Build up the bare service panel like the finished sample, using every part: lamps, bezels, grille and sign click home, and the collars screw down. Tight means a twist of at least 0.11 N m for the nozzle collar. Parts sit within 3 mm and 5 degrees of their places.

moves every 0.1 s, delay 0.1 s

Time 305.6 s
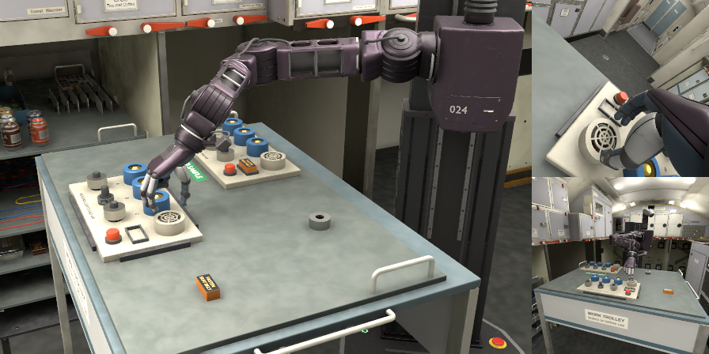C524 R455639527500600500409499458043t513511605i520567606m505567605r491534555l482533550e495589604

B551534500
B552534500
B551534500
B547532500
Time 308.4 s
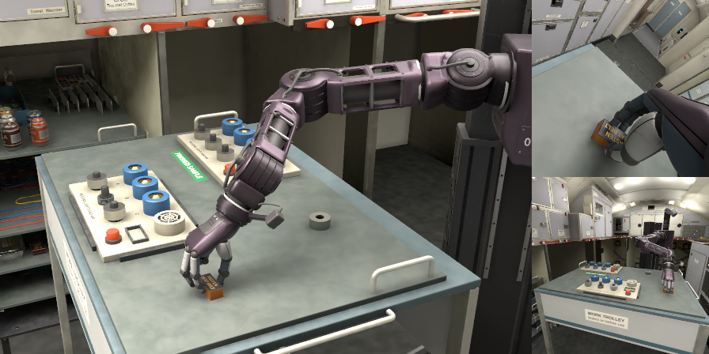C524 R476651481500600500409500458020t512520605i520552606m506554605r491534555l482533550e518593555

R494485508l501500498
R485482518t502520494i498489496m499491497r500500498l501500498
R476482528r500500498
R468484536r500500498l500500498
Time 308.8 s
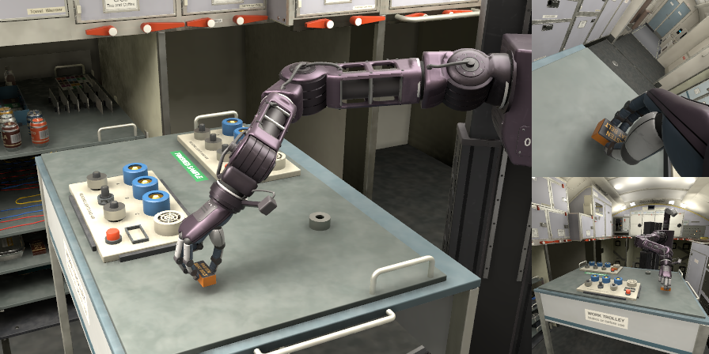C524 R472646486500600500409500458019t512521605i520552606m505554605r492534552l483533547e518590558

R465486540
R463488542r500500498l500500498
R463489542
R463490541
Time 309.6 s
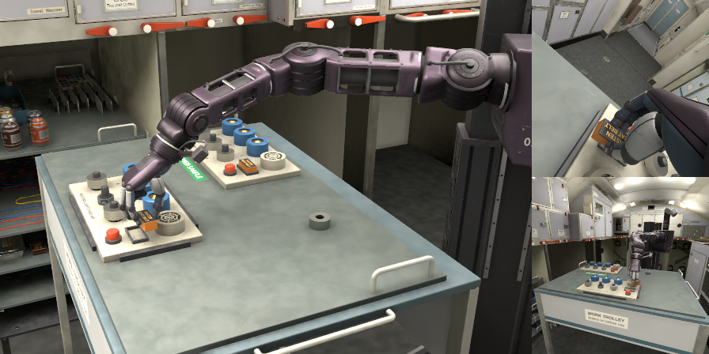C524 R443638518500600500409500458019t512521605i521552606m505554605r492535548l482534544e518583567

R492518510t503520494r500501499l500501499
R499514502
hold
R502500499
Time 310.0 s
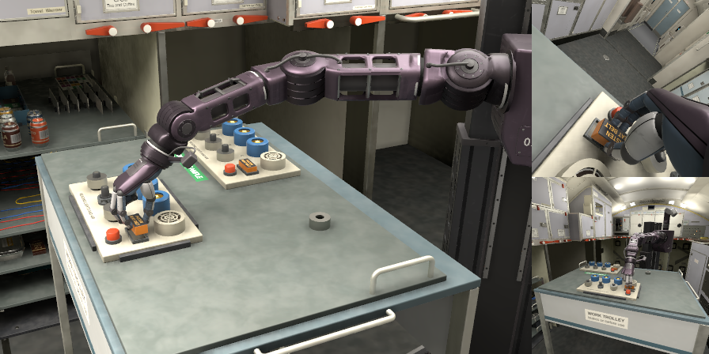C524 R439644522500600500410500457019t513521605i521552606m505553605r492535547l482535543e518586564

hold
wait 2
R501500499502504507500
R500501498502507513500
R502502498502505516500
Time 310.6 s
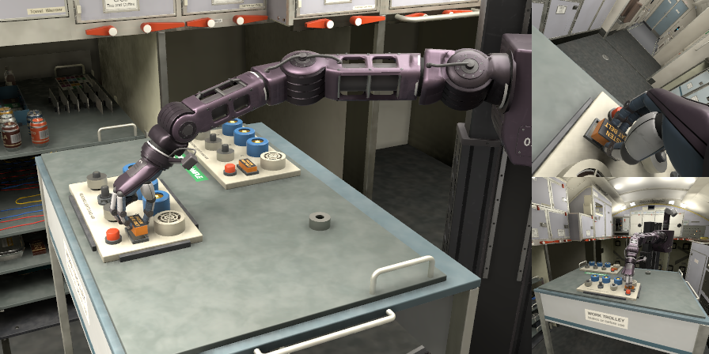C524 R438644522497600501409498459019t513521605i521552606m505553605r492536547l482535543e518586564

R504503498501502513500
R505503499500500508500
R504502499
R505500499500500501500
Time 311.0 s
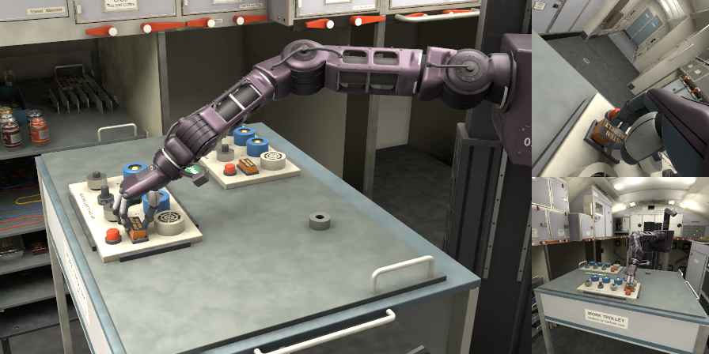C524 R439645522480598503409483463019t513521605i521552606m505553605r492536547l482535543e519582568

R505500498500500499500
R503500498500500494500
R500500499499500489500
R498501499499500486500
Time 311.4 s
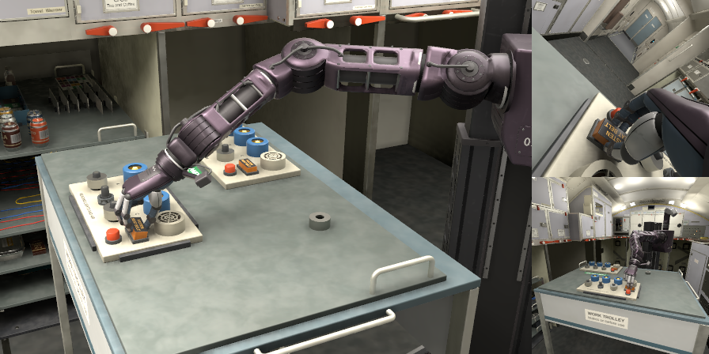C524 R439645521482598503408484463019t513521605i521552606m505553605r492536547l482535543e519582568

R498501499499500486500
R499501499499500490500
R501502499499500494500
R501502500499500499500
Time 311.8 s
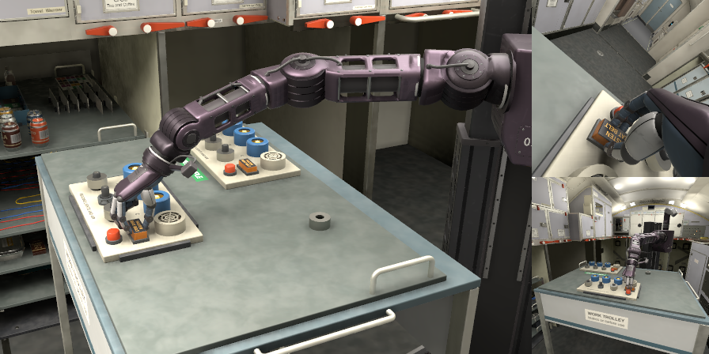C524 R439646521499600501407500463019t513521605i521552606m505553605r492536547l482535543e518588562

R501501500500500501500
R501501500
R501501500
R501501500500500501500
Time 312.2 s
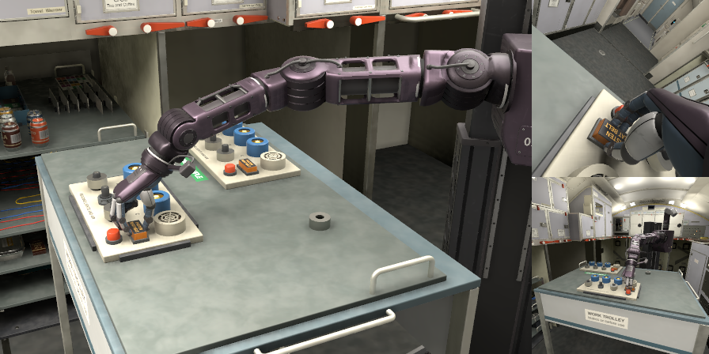C524 R439647521500600501407501463019t513521605i521552606m505553605r492536547l482535543e518589561

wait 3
R501500500t501510498i499494499m500496499
Rt499500500i500499500m500499500
Rt500498500i500502500m500502500
R502499500t500496500i500504500m500504500
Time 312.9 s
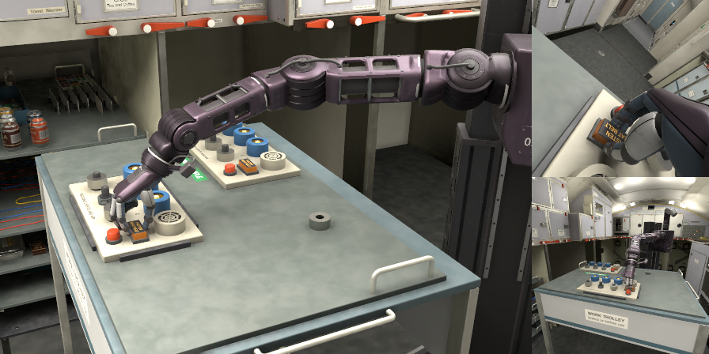C524 R438647521500600501407500463020t513520605i521553606m505554606r492536547l482535543e518588562

R503493501t500494500i500510500m500509500r500500501l500500501
R504487502499500500500m500509500r500497503l501498502
R504489502t500500499i499505500r500499505l500498504
R503494501t500502500m500501500l500499503
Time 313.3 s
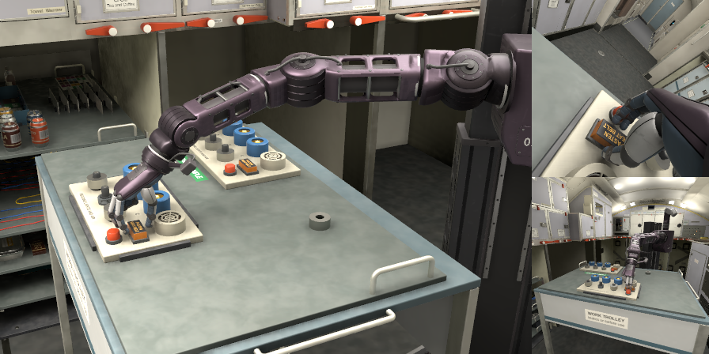C524 R439645522500600500407500463034t512515605i521561606m505561605r492535548l482534544e518587563

Ri499499499r500500502l500500502
Rt500501500m500499500r500500502l500500501
Rl500500501
Rt500513500i500488500m500488500r500500503l501500503
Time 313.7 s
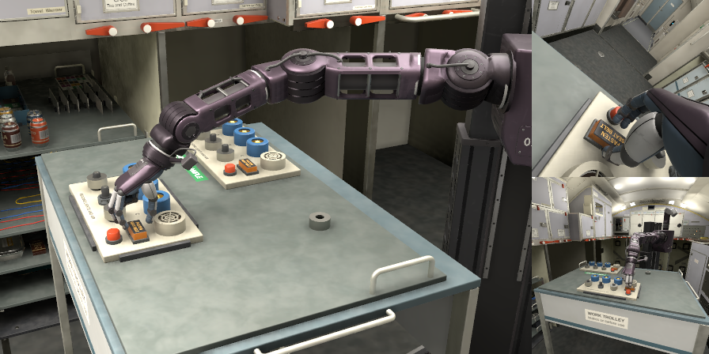C524 R439643522500600500407500463033t512516605i520561605m505562605r492534552l482533547e518586564

Rt500512500i500489500
Rt500511500i500489500m500488500
Rt501513496i499494498m500493497l500500499
Rt500503500i500498500m500497500l500500501
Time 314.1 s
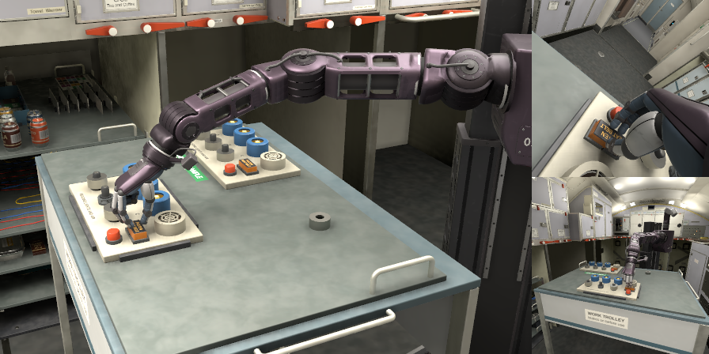C524 R439643522500600500407500463010t513528605i520550605m505551606r492534555l482533550e518586564

Rt501512495i499494498m500494497r500500499l500500499
R501503500t500497501i501501501m500501501r500500501l500500501
R500510499
R499515499r500500501
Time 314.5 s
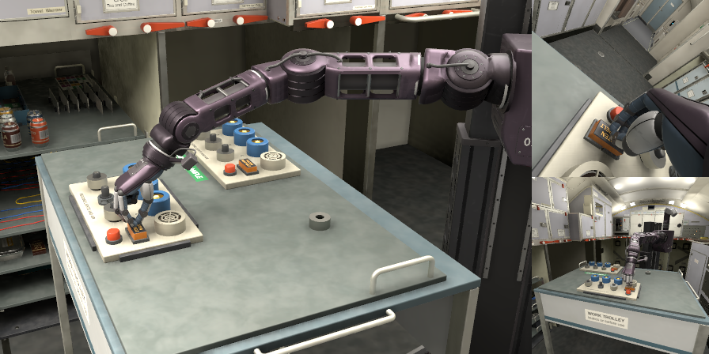C524 R439644522500600500407500463000t513536602i519546604m505545604r492534555l482533549e518586564

R500519499501500499500t499496502
R499523499t499495502
R499524498t499494502i501504501m501502501
R500518498t499493503i500504502m501502502
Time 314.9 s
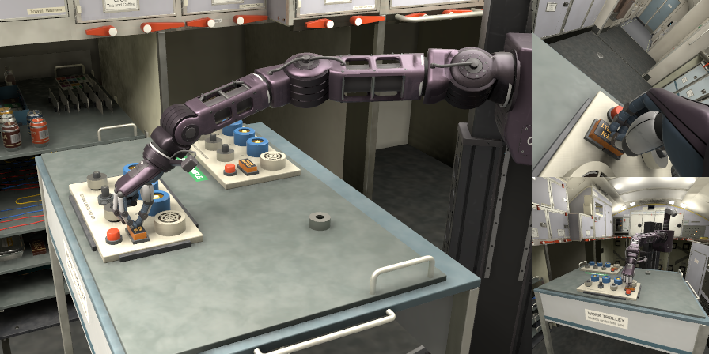C524 R439644522499600498407498464000t513535603i520546604m505547604r492534556l482533550e518588561

R501507498t499492503i500505502
R502497498t498491503m500502502
R502491499t498489503m500503502
R502488500i501504501
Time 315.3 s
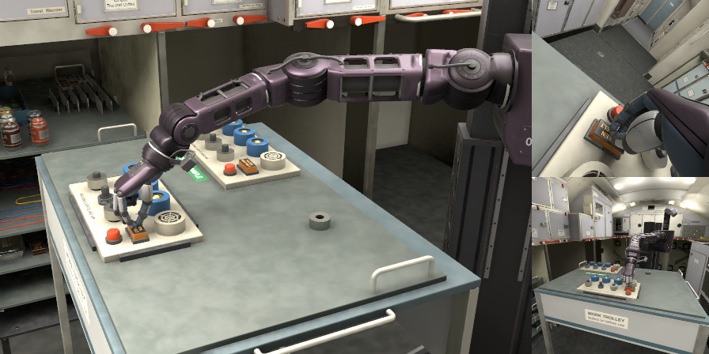C524 R439644522500600500407500463001t513534604i519547605m506547605r492534556l482533550e518587563

R503489500t500498500i500499500m500500499
Rt501504498i500498499m500499499
hold
Rt501503499
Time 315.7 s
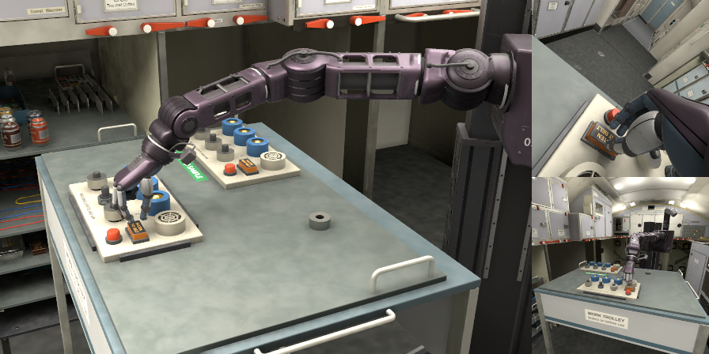C524 R439641522500600500407500463009t512527606i520549606m505549606r492534556l482533550e518585564

R503499499500499500500t500495500i500506500m500506500
R512494496500493500500t500483500i500517500m500517500
R523489492500487500500t500473500i500527500m500527500
R536488489500483500500e505479526
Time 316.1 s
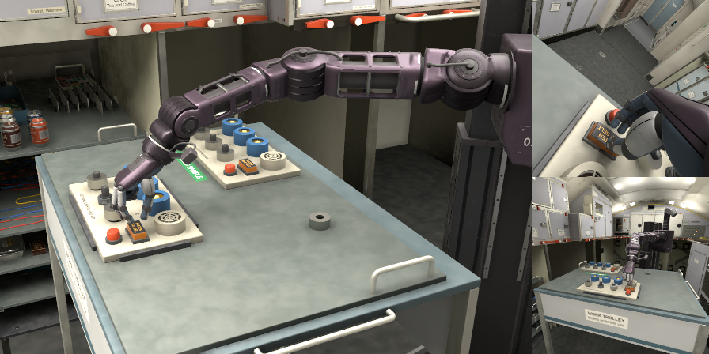C524 R440640521500600500408500460019t512524605i520555605m506555606r492534556l482533550e518584566

R545490486500481500500
R551493484499480500500
R554494482500480500500
R555495482500480499500
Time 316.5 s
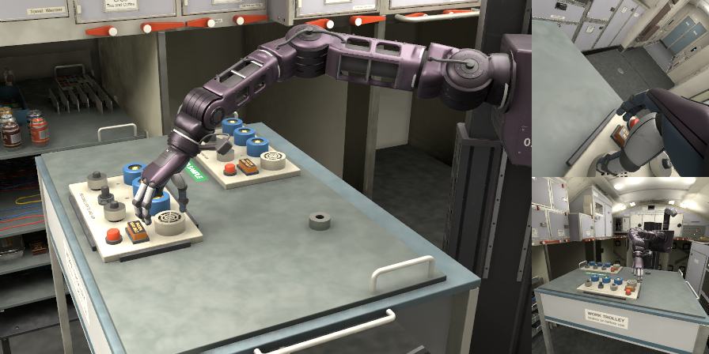C524 R456636516499600500421500439061t513502605i520576605m506577606r492534556l482533550e521575576

R556496481500479499500
R556496480499479499500
R556497481500480499500
R556497481500480499500
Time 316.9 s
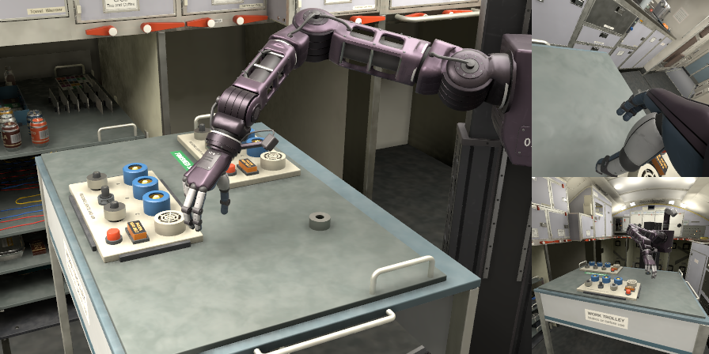C524 R477635509500600500441500419062t513502605i520577605m506577605r492534556l482533550e524569582

R556498481500480500500
R556498480500480500500
R556499480500480499500
R556500480500480499500
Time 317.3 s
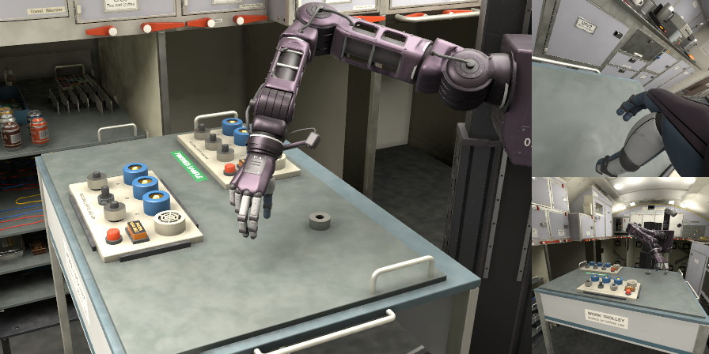C524 R499634502499600500464500407062t513502605i520577605m506577605r492534556l482533550e525567584

R556500481500480499500e495510493
R555500481500480500500
R555501481500480500500
R554502482500480499500
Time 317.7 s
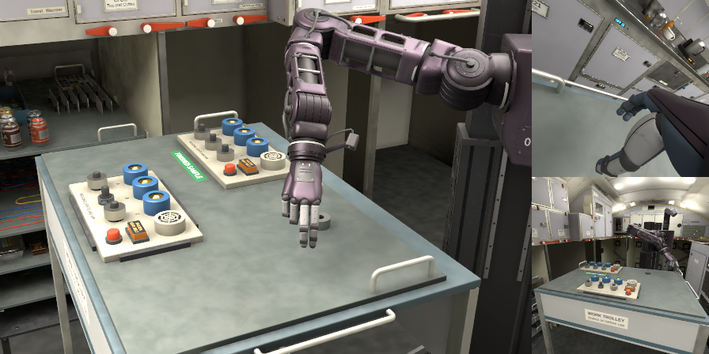C524 R521634495500600500491500400062t513502605i520577605m506577605r492534556l482533550e523570581

R553503482500480499500
R551504483500480499500
R548506484500481500500
R539508487500482500500
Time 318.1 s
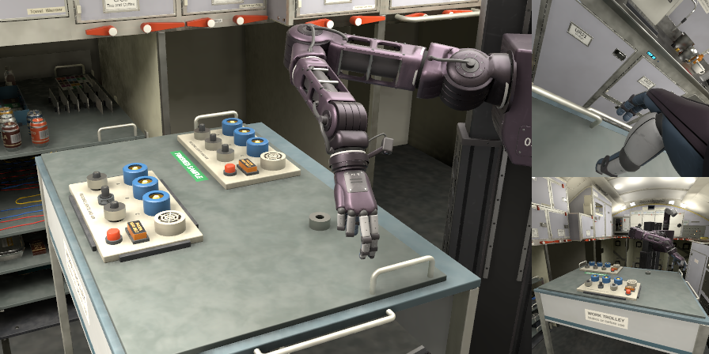C524 R541635488500600500518500402062t513502605i520577605m506577605r492534556l482533550e520576573

R529509491500484500500
R516506495499490500500
R507503498
hold
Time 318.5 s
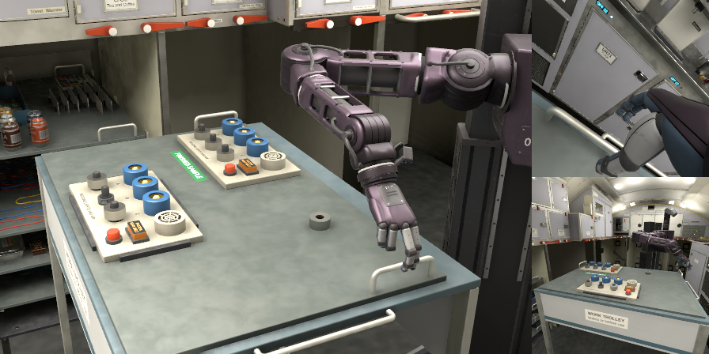C524 R553638484500600500539500408062t513502605i520577605m506577605r492534556l482533550e518583565

hold
hold
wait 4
B497498500
B490493500
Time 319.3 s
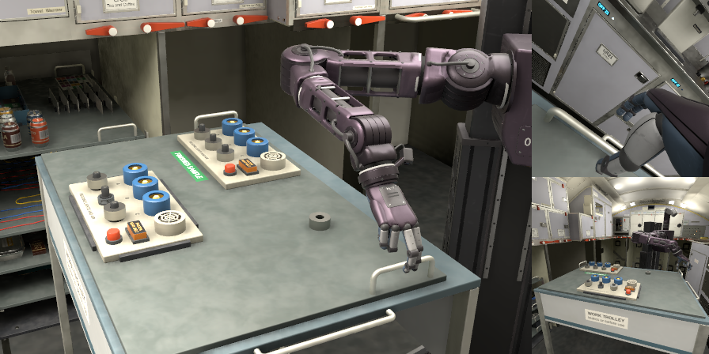C524 R553638484500600500539500408062t513502605i520577605m506577605r492534556l482533550e518583565

R500500501 B479486500
B468479500
B460473499
R501499502500500500500 B454469499
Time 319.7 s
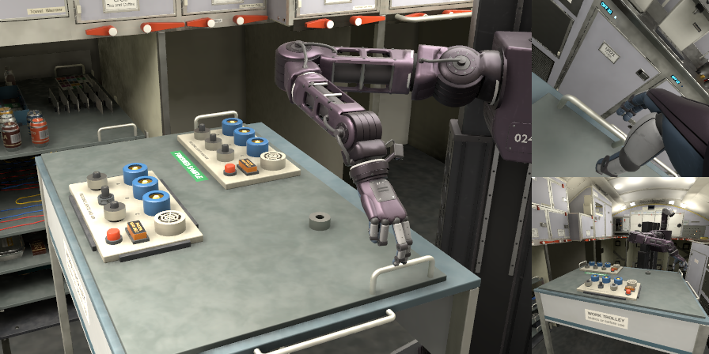C524 R549639492500600500539500408062t513502605i520577605m506577605r492534556l482533550e514583574

B449467499
B448466500
B449466499
B453468499
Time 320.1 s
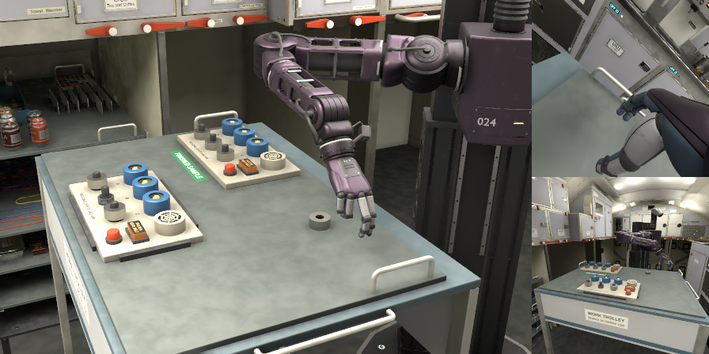C524 R538639516500600500539500408062t513502605i520577605m506577605r492534556l482533550e503583598

B457471499
B466477500
R502500498 B475483500
B486490500
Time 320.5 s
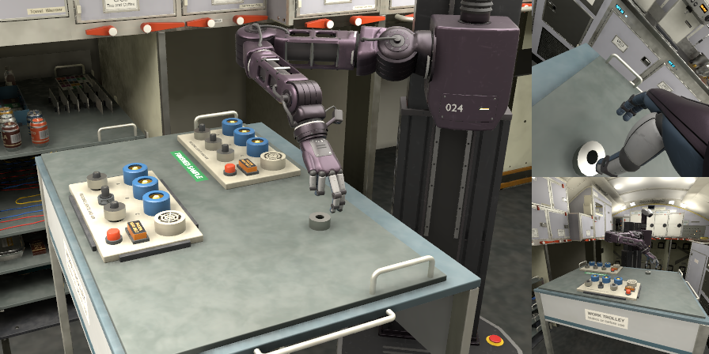C524 R528638537500600500539500408062t513502605i520577605m506577605r492534556l482533550e494584618

hold
hold
hold
hold
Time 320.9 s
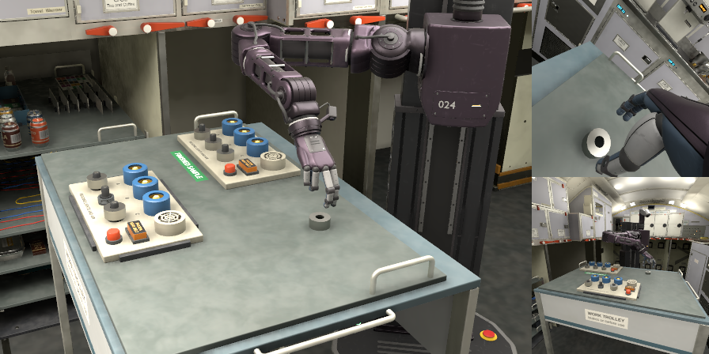C524 R527638540500600500539500408062t513502605i520577605m506577605r492534556l482533550e492584622

hold
hold
hold
R501509499t500503500i500498500m500498500
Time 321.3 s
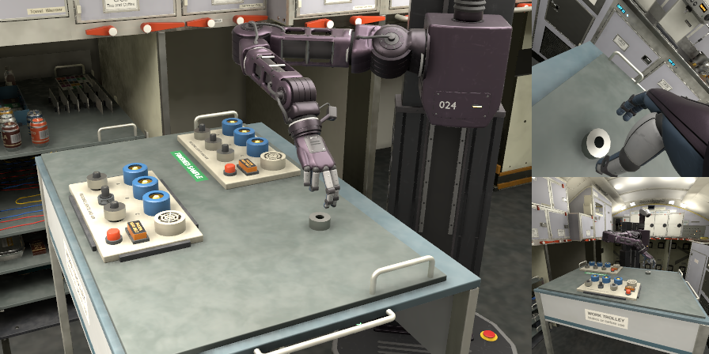C524 R526638541500600500539500408062t513502605i520577605m506577605r492534556l482533550e492583622

R501518500t500508500i500495500m500496499r500500499l500500499
R501523500t500502500i500498500m500498500
R501522500
R501514500
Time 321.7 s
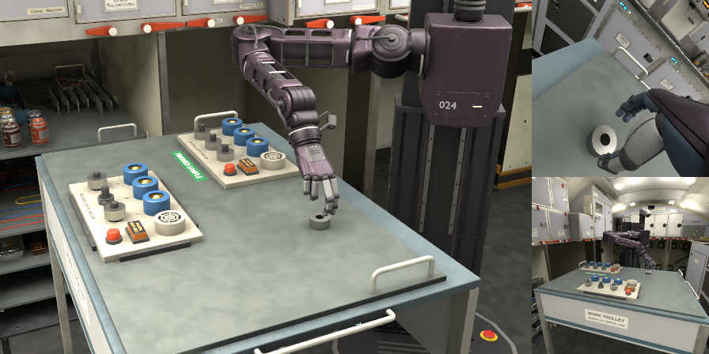C524 R526644541500600500539500408054t513507605i520573605m505574605r492534555l482533550e492585621

Rl500500501
Rr500500501
hold
R501500499
R501504499t500504500i500495500m500495500
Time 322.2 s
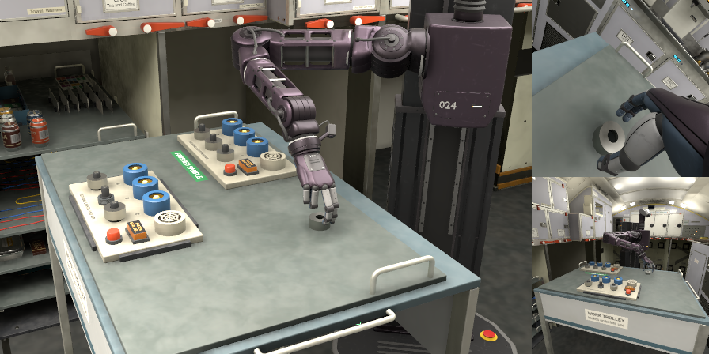C524 R526648541500600500539500408057t512504605i520574605m506575605r492534556l482533550e491586620

R501510499500499500500
R501512499t500504500i500495500m500495500
Rt500504500i500495500m500495500
R501503500t500504500i500495500m500495500
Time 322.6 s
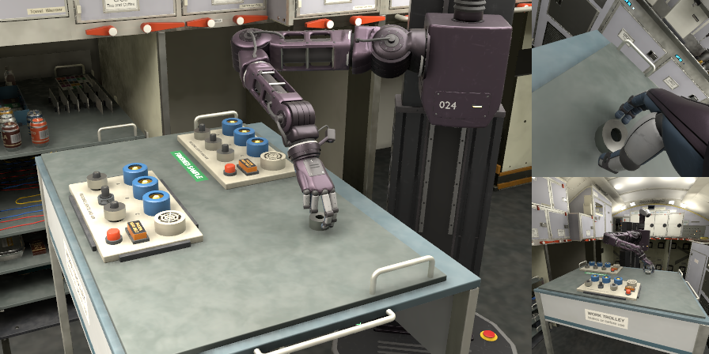C524 R526651540500600500539500408049t513508605i520569605m505570605r492534556l482533550e491587619

Rt500504500i500495500m500495500
Rt500504500i500495500m500495500
Rt500504500i500495500m500494500
Rt500499500i500498500m500499500
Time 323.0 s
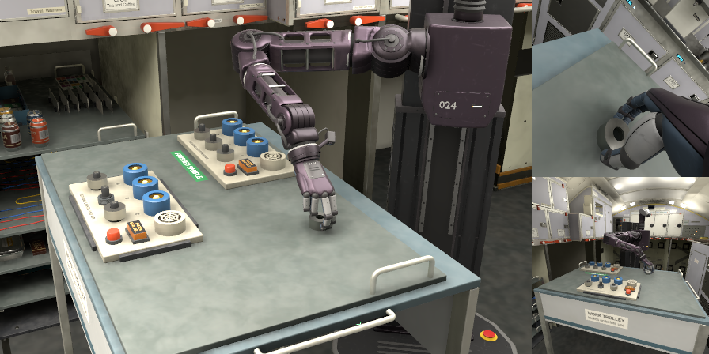C524 R526652540500600500539500408039t513512605i520564605m505564606r492534556l482533550e491588619

Rt500507499i500498500m500497499r500500499l500500499
R499495500500502500500t501515498i499495499m500495498r500500497l500500498
R495488501500505500500t501520496i499493498m500492497l501500498
R485484503500510500500i499492498r500500497l501500498
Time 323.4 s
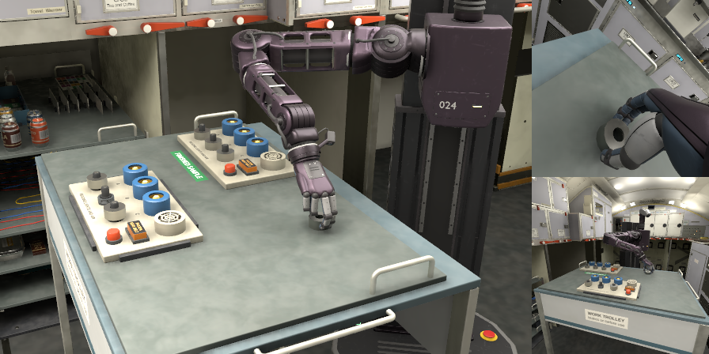C524 R526651540500600500539500408037t513513604i520562605m506563606r492534555l482533550e491587620

R472484505500514500500t501519496i499490498m499489497l501500498
R461486506500517500500r500500498
R454488507500519500500r500500498l500500498
R450489507500519500500
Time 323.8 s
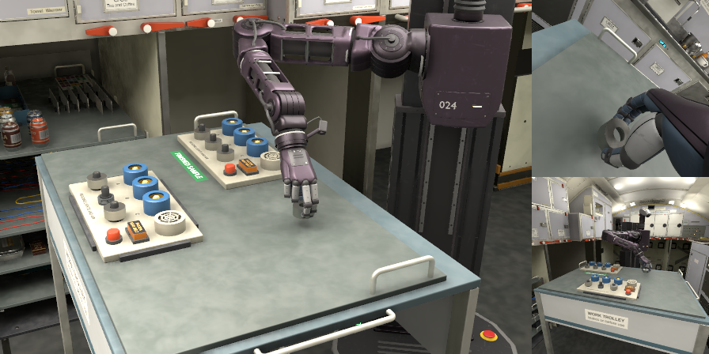C524 R516645542500600500522500403035t513514604i520562605m505562605r492534552l483533547e492581625

R449490508500519501500m500490497r500500498l500500498
R448491508500520501500
R447492508500520500500r500501498l500501498
R446492508500519500500
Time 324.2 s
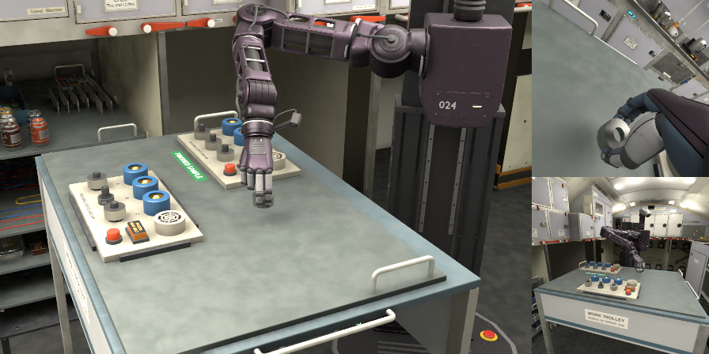C524 R496641545500600500496500400035t513514604i520562605m505562605r492534550l482533545e494574631

R446492508500519501500
R447493508500519501500e500503502
R447493508500519501500r499501499l500501499
R447494508501519500500
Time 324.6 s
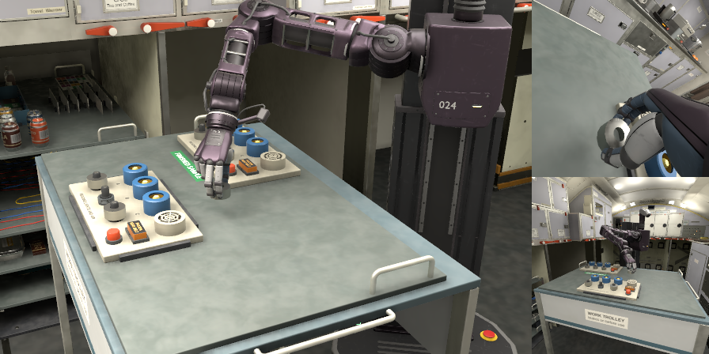C524 R474639548500600500470500405035t513514604i520562605m505562605r492534548l482534544e495573632

R446494508501520501500
R446495508500520501500
R446495508500520501500
R448496507500519501500
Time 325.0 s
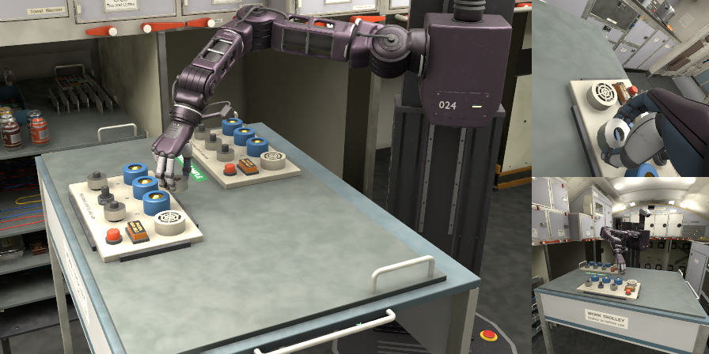C524 R452636552500600500445500416035t513514604i520562605m505562605r491535547l482535543e493576630

R449497507500519501500
R450498507500519501500
R452499507500519501500
R459502506500518501500
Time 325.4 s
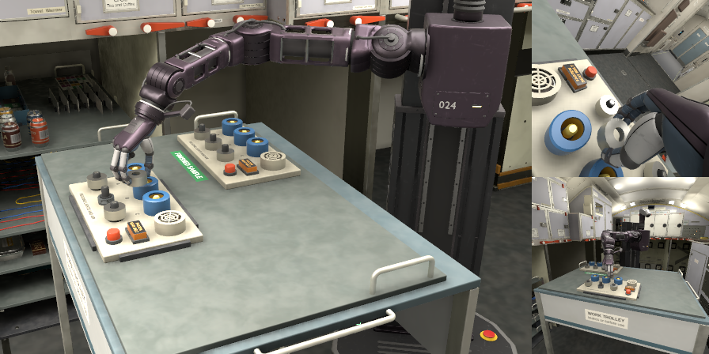C524 R431635555501600500425500433035t513514604i520562605m505562605r491535547l482535543e492583622

R468506504501517501500
R480507502501513501500
hold
R499500500
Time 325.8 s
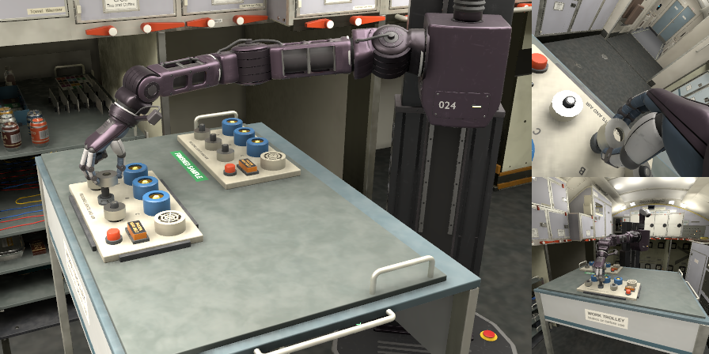C524 R417637557501600500412501452035t513514604i520562605m505562605r491535547l482535543e492592609

hold
hold
hold
hold
R502499500
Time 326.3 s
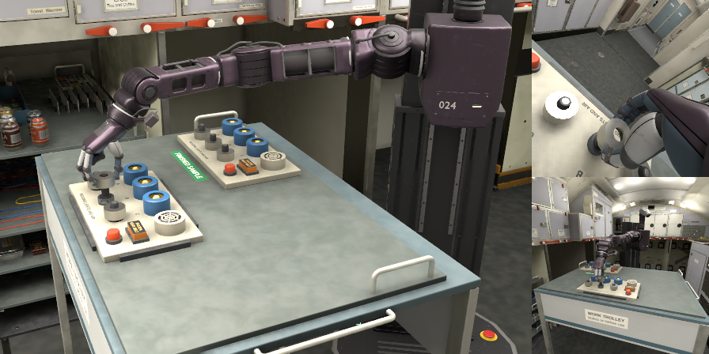C524 R417637557500600500412500453035t513514604i520562605m505562605r491535547l482535543e492592608

R503499500
hold
hold
hold
R501505500
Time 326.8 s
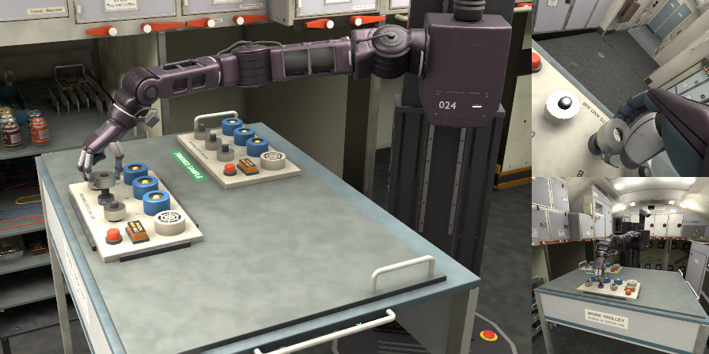C524 R417637557500600500412500453035t513514604i520562605m505562605r491535547l482535543e492592608

R500511501499500500500
R500515500
R501515500
R502512500
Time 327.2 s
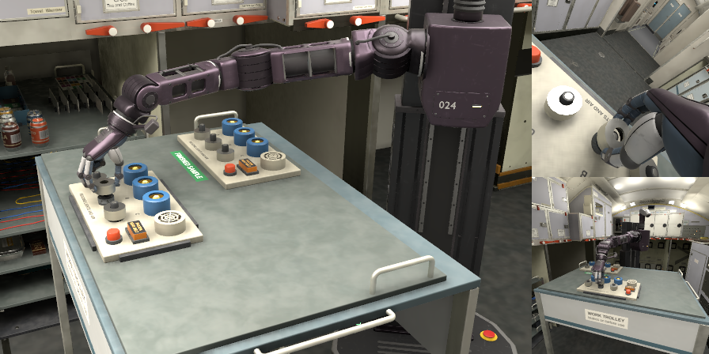C524 R416642557500600499412500453035t513514604i520562605m505562605r491535547l482535543e492594608

R502508500
R502506501
R502505501500502500500
R502503501500512500500
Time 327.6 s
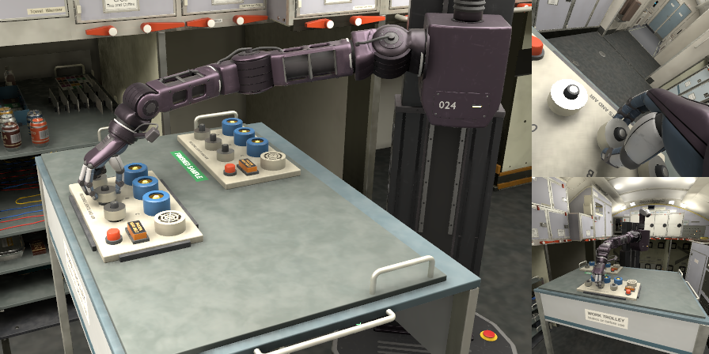C524 R416646557500600499412500453035t513514604i520562605m505562605r491535547l482535543e492595607

R501501500500523500500
R502499500500530500500
R502499500500530500500
R502500500500520500500
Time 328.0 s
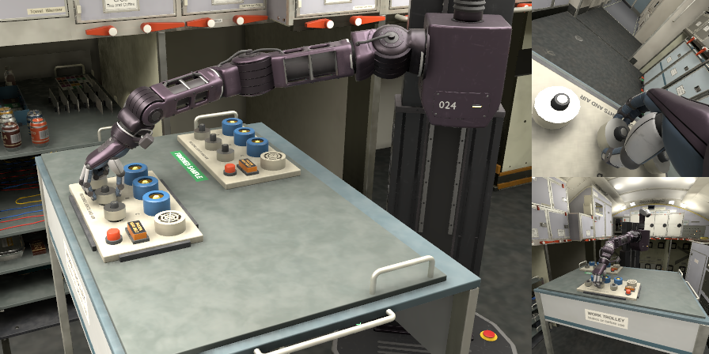C524 R416646557500600499402500482035t512514604i520562605m505563605r491535547l482535543e492596605

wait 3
R502499500t501509499i499495499m500495499
Rt499500500i500499500m500499500
Rt500498500i500502500m500502500
R502497500t500496500i500504500m500504500
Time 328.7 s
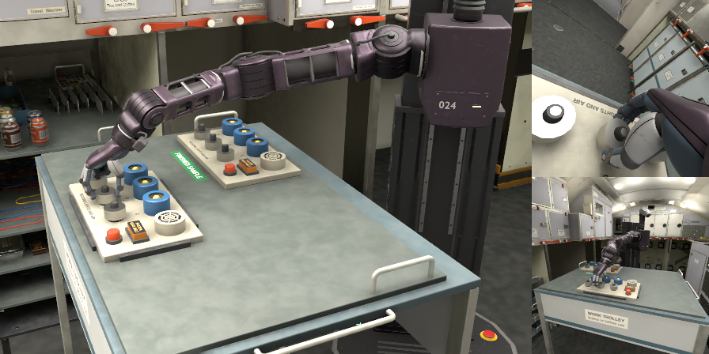C524 R416646557500600499400500494038t511513604i520563605m505564606r491535547l482535543e493597602

R502489500t501492500i500509500m500509500r500500501l500500501
R503479500500498501500t501494500i500508500l501498502
R510476494500494504500t501497500i500505500m500504500r500499505l500498504
R519479487500489506500r500499504l500499503
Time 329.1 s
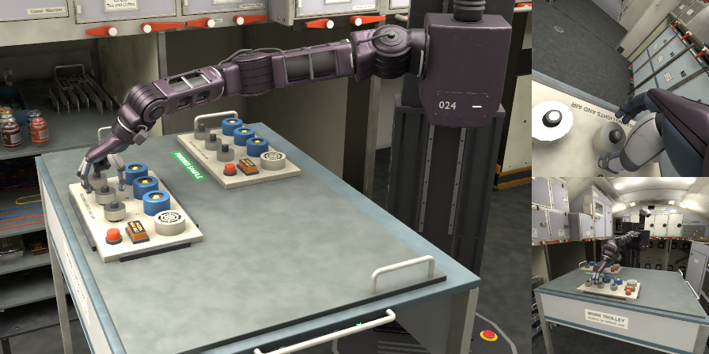C524 R417641557499600499400499493053t512506604i520571605m505572606r491535548l482534544e493595603

R526486482499486507500
R527492481499485506500r500500502l500500501
R525499483499486505500l500500501
R520504486498488505500r500500502
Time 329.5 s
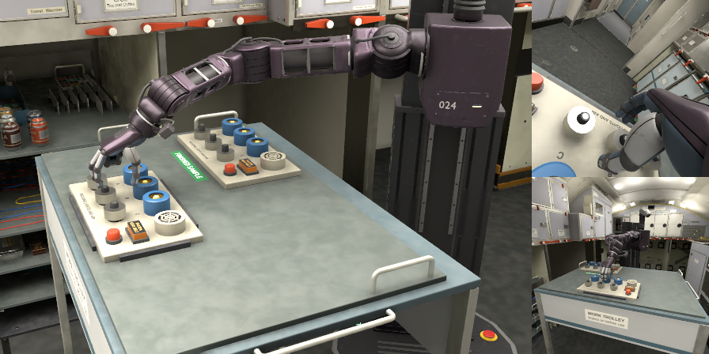C524 R426636550490599498404490474053t513506604i520572605m505572606r492534553l482533547e491591613

R512505492498493503500r500500502l501500501
R505502497499497501500l501500501
Rl500500501
Rr500500501l500500501
Rl500500501
